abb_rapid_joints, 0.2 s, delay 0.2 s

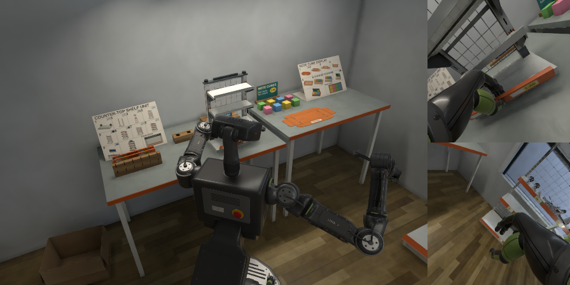R joints 143 113 -96 114 68 -99 21, 290 -581 937, 7 -5 -100, 86 -50 8, 42, tips 15 18 124, 24 75 125, 6 75 125, -10 40 66, -21 39 59. L joints 98 13 -115 70 50 -87 110, 663 174 802, 24 25 -94, -64 -68 -34, 6, tips 15 -35 124, 24 -55 125, 6 -56 125, -10 -43 56, -22 -42 51. Torso joints 239. Base. Camera -837 -321 1798, 77 35 -53, 37 -93 -7
T_ROB_R: MoveAbsJ [142.6,113.1,-96.5,114.5,67.6,-99.2,21.5], vmax, fine, tool0;
T_ROB_R: g_MoveTo 42.0;
T_ROB_R: Set_thumb [14.6,18.2,124.2];
T_ROB_R: Set_index [23.8,75.1,125.3];
T_ROB_R: Set_middle [5.9,75.2,125.1];
T_ROB_R: Set_ring [-9.8,40.1,65.7];
T_ROB_R: Set_little [-21.1,39.5,59.1];
T_ROB_L: MoveAbsJ [98.4,13.5,-114.6,69.8,50.0,-87.2,109.8], vmax, fine, tool0;
T_ROB_L: g_MoveTo 5.8;
T_ROB_L: Set_thumb [14.7,-34.9,123.7];
T_ROB_L: Set_index [23.8,-55.1,125.1];
T_ROB_L: Set_middle [6.2,-56.2,125.3];
T_ROB_L: Set_ring [-10.3,-42.8,56.2];
T_ROB_L: Set_little [-21.9,-41.5,51.1];
Set_torso [239.0];
Set_base [0.0,0.0,0.0];

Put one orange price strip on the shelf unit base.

T_ROB_R: Set_thumb [14.7,17.6,124.2];
T_ROB_R: Set_middle [5.6,76.0,125.1];
T_ROB_R: Set_ring [-9.8,40.4,65.8];
T_ROB_R: Set_little [-20.9,39.5,59.2];
T_ROB_L: MoveAbsJ [97.5,12.3,-114.9,66.0,49.8,-86.6,108.1], vmax, fine, tool0;
T_ROB_L: g_MoveTo 0.0;
T_ROB_L: Set_thumb [15.8,-41.9,121.7];
T_ROB_L: Set_index [22.9,-50.4,123.8];
T_ROB_L: Set_middle [6.0,-53.0,123.7];
T_ROB_L: Set_ring [-10.6,-42.4,55.8];
T_ROB_L: Set_little [-21.5,-41.5,51.0];
Set_base [0.1,-0.1,0.0];
